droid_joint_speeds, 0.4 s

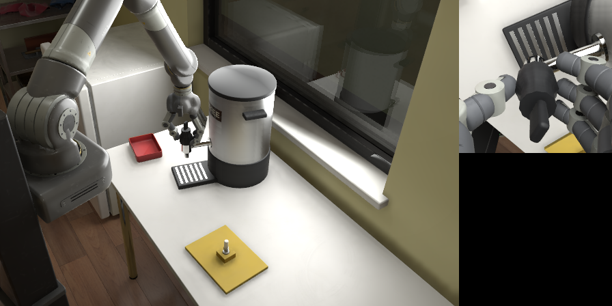R joints -23 52 -9 100 5 33 50, 599 141 195, 2 -1 -100, 60 -80 2, 41, tips 0 -32 175, 30 30 178, 0 32 178, -30 29 178. Torso joints 929. Camera -319 -866 1163, 60 52 -61, 67 -74 3

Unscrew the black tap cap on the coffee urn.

[0.36, -0.02, 0.46, 0.01, -0.75, -0.02, -1.55, 0.84, 0.000, 0.019, -0.003, 0.000, -0.014, -0.004, 0.000, -0.018, -0.004, 0.000, -0.016, -0.002, 0.000]
